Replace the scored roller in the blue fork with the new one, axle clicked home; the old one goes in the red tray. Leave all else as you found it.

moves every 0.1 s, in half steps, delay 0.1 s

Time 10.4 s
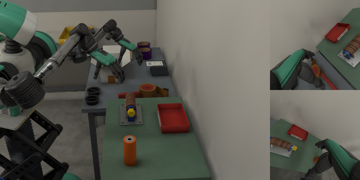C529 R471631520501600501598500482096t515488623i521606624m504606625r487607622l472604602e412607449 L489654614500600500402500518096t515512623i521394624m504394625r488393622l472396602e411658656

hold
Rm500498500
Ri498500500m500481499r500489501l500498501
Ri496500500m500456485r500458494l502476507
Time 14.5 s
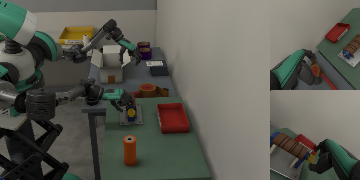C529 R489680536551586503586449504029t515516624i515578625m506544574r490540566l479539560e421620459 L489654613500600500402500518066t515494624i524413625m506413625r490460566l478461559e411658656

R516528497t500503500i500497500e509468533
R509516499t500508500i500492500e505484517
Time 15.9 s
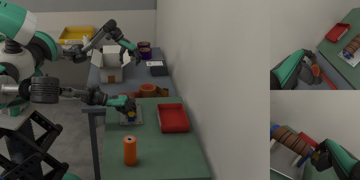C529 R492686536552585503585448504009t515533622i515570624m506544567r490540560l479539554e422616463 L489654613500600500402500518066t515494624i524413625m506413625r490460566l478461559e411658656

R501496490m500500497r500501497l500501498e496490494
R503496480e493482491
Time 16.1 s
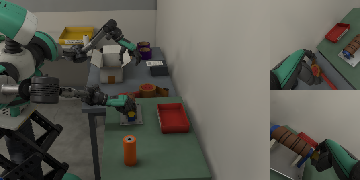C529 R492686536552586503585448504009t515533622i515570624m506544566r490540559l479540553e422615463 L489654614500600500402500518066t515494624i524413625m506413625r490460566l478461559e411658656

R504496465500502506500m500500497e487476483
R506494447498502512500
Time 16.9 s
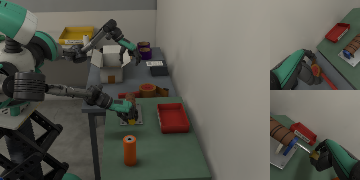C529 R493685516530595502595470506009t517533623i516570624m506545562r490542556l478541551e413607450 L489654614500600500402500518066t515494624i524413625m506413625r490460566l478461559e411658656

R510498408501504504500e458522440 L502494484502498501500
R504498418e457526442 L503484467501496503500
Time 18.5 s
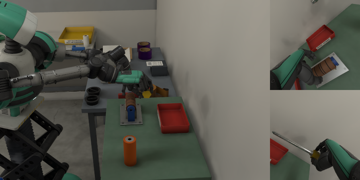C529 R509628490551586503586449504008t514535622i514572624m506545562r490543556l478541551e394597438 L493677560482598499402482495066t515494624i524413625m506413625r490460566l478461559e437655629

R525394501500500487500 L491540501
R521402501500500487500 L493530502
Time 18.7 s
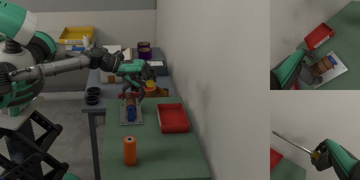C529 R512617490555584503583445504008t514535622i514572624m506545562r490543556l478541551e394593440 L492682560482598499402482495066t515494624i524413625m506413625r490460566l478461559e435657630

R516424502501500490500 L496516501
R511454498
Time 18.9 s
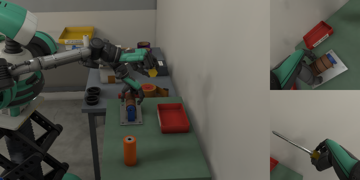C529 R514608490558581503581442504008t514535622i514572624m506545562r490543556l478541551e395591442 L492684560482598499402482495066t515494624i524413625m506413625r490460566l478461559e435658630

R505478498501500496500
R500492500
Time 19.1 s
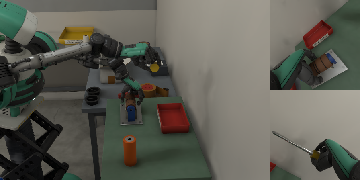C529 R515606490559581503581441504008t514535622i514572624m506545562r490543556l478541551e395591442 L492684560483598499402483495066t515494624i524413625m506413625r490460566l478461559e435658630

hold
hold
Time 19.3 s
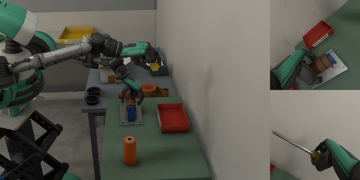C529 R515605490559580503580441504008t514535622i514572624m506545562r490543556l478541551e395591442 L492684560482598499402482495066t515494624i524413625m506413625r490460566l478461559e435658630

hold
L501500503t500494500i500505500m500506500
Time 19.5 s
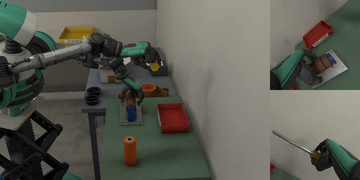C529 R515606490559580503580441504008t514535622i514572624m506545562r490543556l478541551e395591442 L492684560482598499402482495066t515494624i524413625m506413625r490460566l478461559e435658630

L502502505500498500500t500488500i500511500m500511500
Lt500488500i500512500m500512500
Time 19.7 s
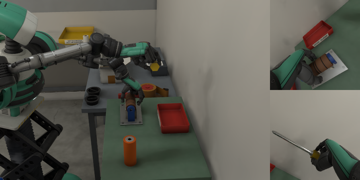C529 R515606490559580503580441504008t514535622i514572624m506545562r490543556l478541551e395591442 L492684561482598499402482495056t515489624i524418625m506418625r490460566l478461559e435658630

Lt500489500i500512500m500512500
Lt500502500i500512500m500512500
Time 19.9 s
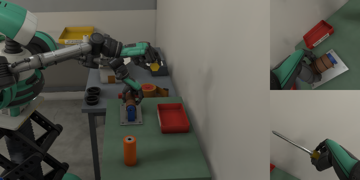C529 R515606490559580503580441504008t514535622i514572624m506545562r490543556l478541551e395591442 L492684561482598499402482494046t515485625i524424626m506424626r490460566l478461559e435658630

Lt500495499i500503499m500503499
Lt501480496i499508498m500507497r500500498l501499498
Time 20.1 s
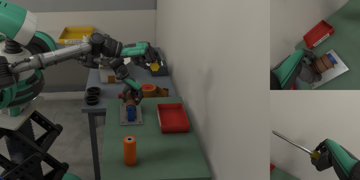C529 R515606490559581503580441504008t514535622i514572624m506545562r490543556l478541551e395591442 L493684561483598499402483494046t515488625i524426626m506426626r490460566l478461559e435658630

L496496501t503464491i498512497m500512495r500500497
L497482501t503463490i498515497m500514495l501499497
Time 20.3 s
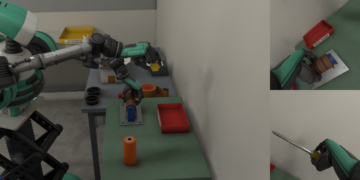C529 R515606490559580503580441504008t514535622i514572624m506545562r490543556l478541551e395591442 L492684561482598499402482494044t515484624i524425625m506425625r490460565l479460558e435658630

L500464500t503463489i498519495m500518494r500500497
L503436499i498520495m499519494r500500497l500500498
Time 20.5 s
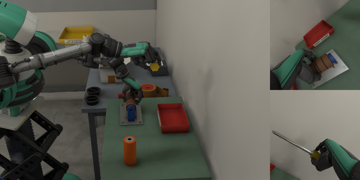C529 R515606490559580503580441504008t514535622i514572624m506545562r490543556l478541551e395591442 L492682561482598499402482494044t515483624i524425626m507425625r490460563l479460556e435657630

L508414496499504497500r500500497l500500498e521462488
L529422489498510493500r500500497l500500498e521462484
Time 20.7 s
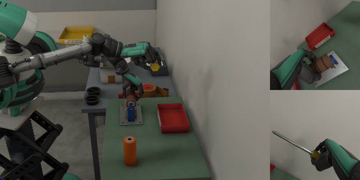C529 R515606490559581503580441504008t514535622i514572624m506545562r490543556l478541551e395591442 L493673561483599499402483495043t515484624i524425625m506425625r490460561l479460555e437654629

L553450483498516489500e518472479
L577484475497522484500r500499497l500499498
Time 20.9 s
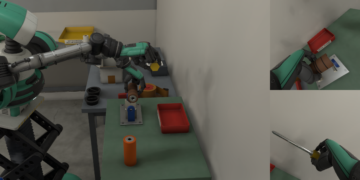C529 R515605490559580503580441504008t514535622i514572624m506545562r490543556l478541551e395590442 L498668559486599499401487501043t515484624i524425625m506425625r490460560l479460554e439650627

L594506470496528482500
L603514467495532479500
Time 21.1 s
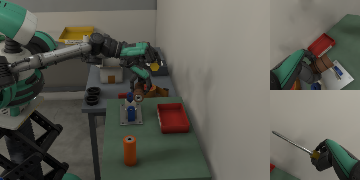C529 R515606490559581503580441504008t514535622i514572624m506545562r490543556l478541551e395591442 L508668556492600499401492511043t515484624i524425625m506425625r490459558l478459553e441650623

R498496499 L605516468494532476500r500499498l500499498
L603518467494532476500
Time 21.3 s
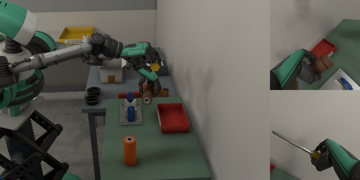C529 R515606490559581503580441504008t514535622i514572624m506545562r490543556l478541551e395590442 L520670553499600498403500522043t515484624i524425625m506425625r490459557l478459552e442650619

L603520469495530477500
L596526471495528477500r499498499
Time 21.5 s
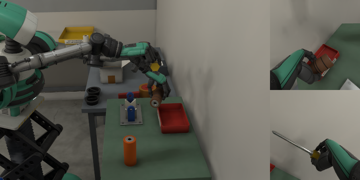C529 R515605490559580503580441504008t514535622i514572624m506545562r490543556l478541551e395590442 L531673549506600496406507533043t515484624i524425625m506425625r490459556l478458551e444649614

Rt509540476i513443464 L584534473495526479500
L555536484497518486500
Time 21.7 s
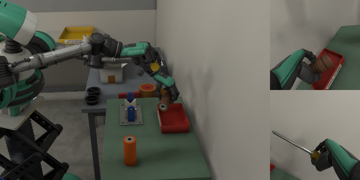C529 R515606490559580503580441504008t514535622i514572624m506545562r490543556l478541551e395590442 L540676546512599494410513542043t515484624i524425625m506425625r490457556l478458551e445649608

L526530492497508490500
L507516498
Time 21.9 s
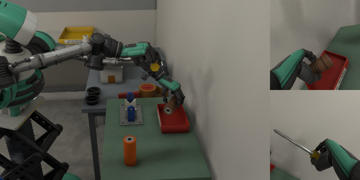C529 R515606490559581503580441504008t516535622i514572624m506545562r490543556l478541551e395590442 L544680545514599493412516545043t515484624i524425625m506425625r490457556l478458551e445649605

L500504500499500497500
hold
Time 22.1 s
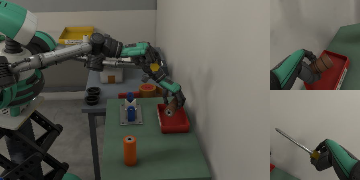C529 R515605490559580503580441504008t517535622i514572624m506545562r490543556l478541551e395590442 L544681545515599492412517545043t515484624i524425625m506425625r490457556l478458551e445650605

hold
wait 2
Rt505540476i513444465
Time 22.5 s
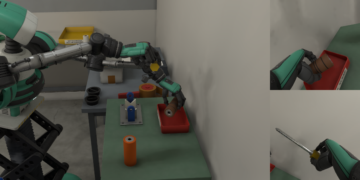C529 R515606490559581503580441504009t517535622i514572624m506545562r490543556l478541551e395590442 L544681545515598492412517545043t515484624i524425625m506425625r490457556l478458551e445650605

hold
L497494501
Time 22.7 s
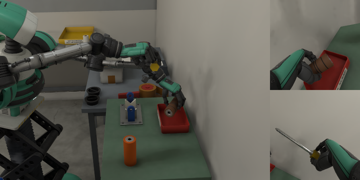C529 R515606490559581503580441504009t516535622i514572624m506545562r490543556l478541551e395590442 L544681545515598492412517545043t515484624i524425625m506425625r490457556l478458551e445650605

L496492501
hold
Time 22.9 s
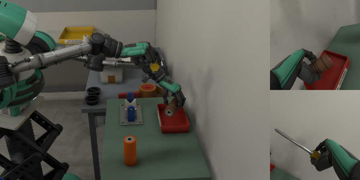C529 R515606490559581503580441504008t516535622i514572624m506545562r490543556l478541551e395590442 L544681545515598492412517545043t515484624i524425625m506425625r490457556l478458551e445650605

hold
hold
L498508499
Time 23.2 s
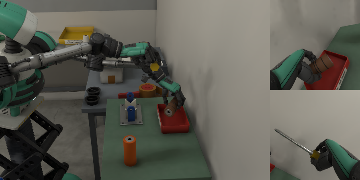C529 R515606490559581503580441504008t516535622i514572624m506545562r490543556l478541551e395590442 L544681545515598492412517545043t515484624i524425625m506425625r490457556l478458551e445650605

L496522499
L494540500
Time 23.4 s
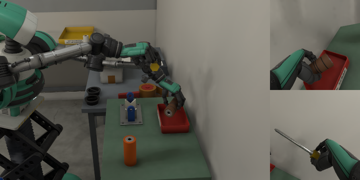C529 R515606490559581503580441504008t516535622i514572624m506545562r490543556l478541551e395590442 L543683545515599492412517545043t515484624i524425625m506425625r490457556l478458551e444651605

L494546500e494516504
L494542500e497514503
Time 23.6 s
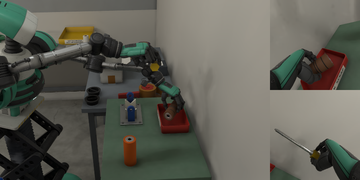C529 R515606490559581503580441504008t516535622i514572624m506545562r490543556l478541551e395590442 L543689545515599492412517545043t515484624i524425625m506425625r490457556l478458551e444653606

L496530499e496510501
L498522499
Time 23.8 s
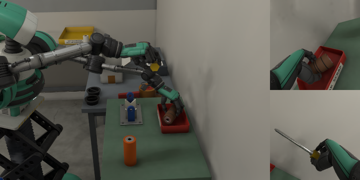C529 R515606490559581503580441504008t516535622i514572624m506545562r490543556l478541551e395591442 L543693545515599492412517545043t515484624i524425625m506425625r490457556l478458551e443654606

L498516499
L497510501
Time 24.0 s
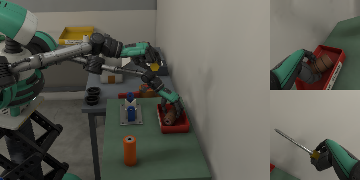C529 R515606490559580503580441504008t516535622i514572624m506545562r490543556l478541551e395590442 L543695545515599492412517545043t515484624i524425625m506425625r490457556l478458551e443655605

Rt505540476
hold
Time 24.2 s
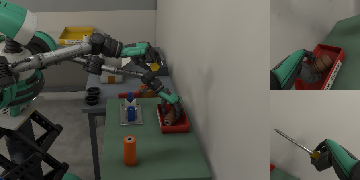C529 R515606490559581503580441504008t516535622i514572624m506545562r490543556l478541551e395590442 L543696545515598492412517545043t515484624i524425625m506425625r490457556l478458551e443655605

L498496499
hold
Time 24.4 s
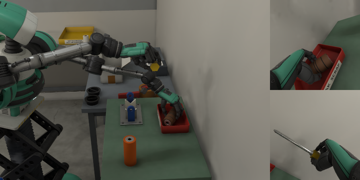C529 R515606490559581503580441504008t515535622i514572624m506545562r490543556l478541551e395590442 L543696545515598492412517545043t515484624i524425625m506425625r490457556l478458551e443655605

hold
L498498499t500481496i499510498m500510497
L498496499t499500500i500501500m500501500
Lt500501500i500499500m500499500
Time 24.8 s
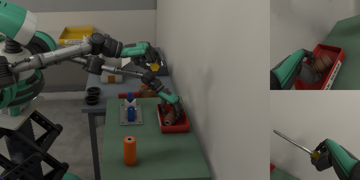C529 R515606490559581503580441504008t515535622i514572624m506545562r490543556l478541551e395590442 L543696545515598492412517545044t515485624i524425625m506425625r490457556l478458551e443655605

L499496502t500501500i500498500m500498500
Lt501500500i500497500m500497500
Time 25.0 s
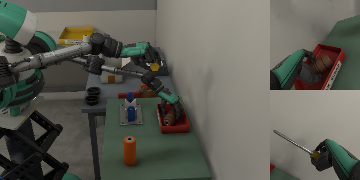C529 R515606490559580503580441504008t515535622i514572624m506545562r490543556l478541551e395590442 L543695545515598492412517545048t515487625i524424626m506424626r490457556l478458551e443655605

L499496502
L497486501t500506500i500493500m500493500r500501502l500501501
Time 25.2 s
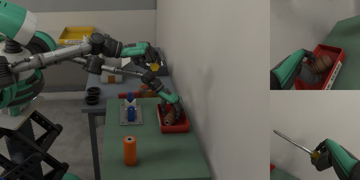C529 R515606490559580503580441504008t515535622i514572624m506545562r490543556l478541551e395590442 L543695545516598492412517545050t515487624i524423626m506422626r490457556l478458551e443655605

L498468499t500510500i500488500m500489500r500502506l501502505
L496442494497498501500m500490500r500501505l500501504
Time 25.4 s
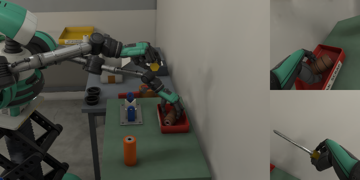C529 R515606490559580503580441504008t515535622i514572624m506545562r490543556l478541551e395590442 L543693545516598492412517545056t515490625i524419626m506419626r490458557l478459551e443654606

L493424485493494502500t500505500i500494500r500501503l501502504
L481424459483488500500t500501500r501502504l501501504
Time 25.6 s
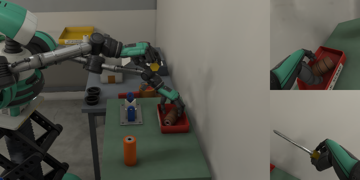C529 R515606490559580503580441504008t515535622i514572624m506545562r490543556l478541551e395590442 L542687544515598491412518544069t515496625i524411626m506412626r490459561l478460555e444652606

L469440433470482502500l501501504
L462456416463476504500r500501503
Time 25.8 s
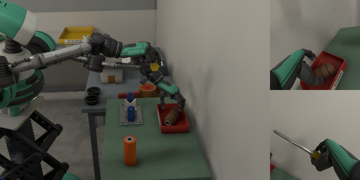C529 R515605490559580503580441504008t515535622i514572624m506545562r490543556l478541551e395590442 L540679539516597484410521538071t515496625i524410626m506411626r490460563l479461557e444653606

L458466410460474505500r500500502e493522485
L452470408458472504500l500500501
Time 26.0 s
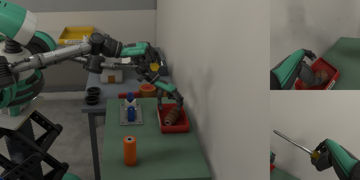C529 R515606490559580503580441504008t515535622i514572624m506545562r490543556l478541551e395591442 L536675529516595472406524526070t515496625i524410626m506411626r490461564l479461559e443655604

L447474411456472503500r500499501
L439478416454472503500
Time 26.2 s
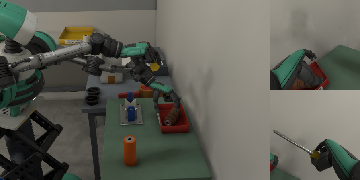C529 R515606490559581503580441504008t515535622i514572624m506545562r490543556l478541551e395591442 L531672519519590460404526513070t515496625i524410626m506411626r490461565l479461559e441659602

L428486423454470505500
L417494434452470504500
